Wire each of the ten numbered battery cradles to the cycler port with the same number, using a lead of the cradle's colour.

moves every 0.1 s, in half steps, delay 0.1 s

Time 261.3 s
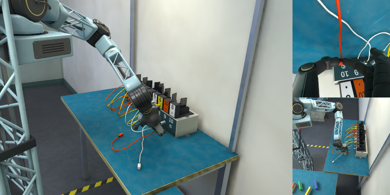C522 R514657528533584543443481580006t500484658i530595676m500513660r470607671e429540577

R517514528r500498501
Rr500498501
Rt500506496m500491495r500498501
Rt500504498i500499500m500494497
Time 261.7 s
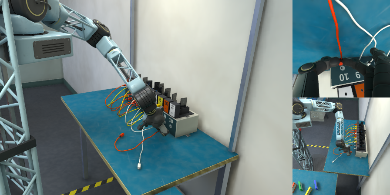C522 R518660534533584543443481580006t500484658i530595676m500513660r470602673e429541577

R500500500
R502500501i500501500r500499500
R506500509
R511500518r500499500
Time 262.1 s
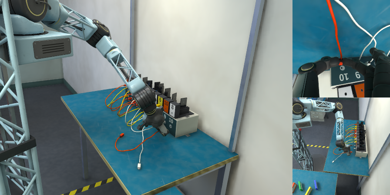C522 R518660534533584543443481580006t500484659i530594676m500513660r470601674e429541577

R520500527r500497501
R524500531
R524500525r500496502
R520498517
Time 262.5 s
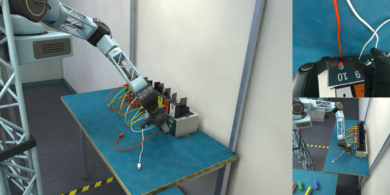C522 R522660539533584543443481580006t500484659i530596676m500513660r470598675e430539577

R516498512
R512498507
R509500504
R509500504e502506497
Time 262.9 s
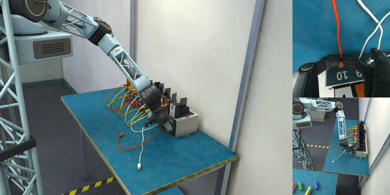C522 R525660542533584543443481580006t500484659i530596676m500513660r470595676e431538577

hold
hold
Rt500505497m500493496
Rt500506496m500492495
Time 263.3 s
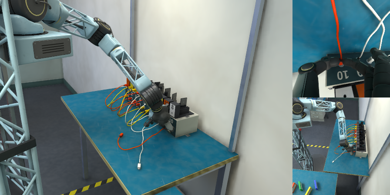C522 R526660542533584543443481580006t500484658i530596676m500513660r470595676e431538577

Rt500507496i500499500m500490495
Rm500489494
Rt500508495m500488493
Rm500487493
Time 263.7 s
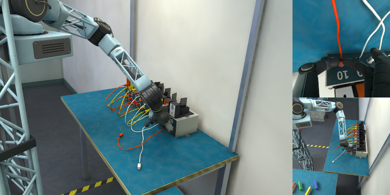C522 R526660542533584543443481580006t500484658i530594676m500513660r470595676e431538577

R502500501t500509494i500501499m500485491
R505502504501500498500t500514491i500502499m500478486r500501499
R510502507501498498500t500515490i500501500m500476484
R512502511r500500499
R515502514500496500500t500516490r500499500
